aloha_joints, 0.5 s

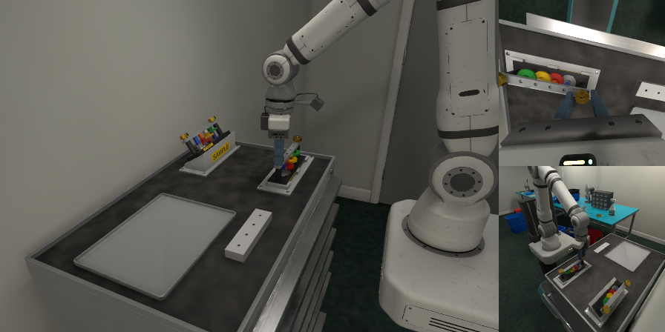R joints 2 7 124 0 49 163, 451 -11 85, 0 0 -100, -27 96 0, 34. Torso joints 517. Base. Camera 207 726 457, 36 -81 -46, -92 -40 -2
[0.028, 0.119, 2.160, 0.002, 0.859, 2.841, 0.30, 0.517, 0.000, 0.000, 0.000]

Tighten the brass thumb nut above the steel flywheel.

[0.029, 0.121, 2.158, 0.004, 0.859, 2.346, 0.30, 0.517, 0.000, 0.000, 0.000]
